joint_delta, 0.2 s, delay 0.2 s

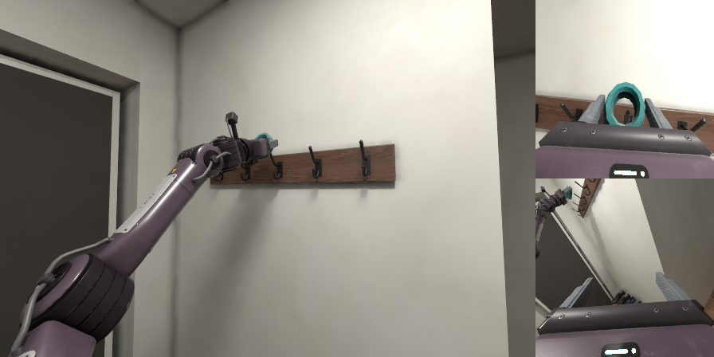R joints -33 63 50 113 -43 44 -97, 472 -324 931, 57 82 -7, 76 -55 -33, 110. L joints 129 44 -80 45 -27 -10 -98, 721 456 1422, 95 11 30, 12 -99 0, 70. Torso joints 789. Head 33 -3. Camera 128 49 1278, 83 55 5, 55 -83 0

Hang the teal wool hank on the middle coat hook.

R499499502501499500500500 L452470494455557522494499
